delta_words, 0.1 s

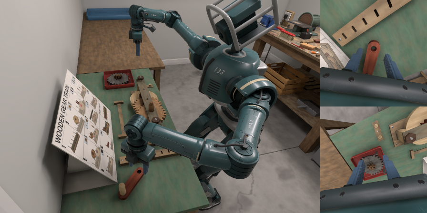R -106 473 1067, 0 100 0, 10 0 -99, 44. L -52 640 428, 0 100 0, 87 0 -50, 52. Base. Camera 694, 3 63 77, 100 -4 0

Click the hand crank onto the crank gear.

R right 0 L left 2 down 23 near 2 tipaway 0 B500500500
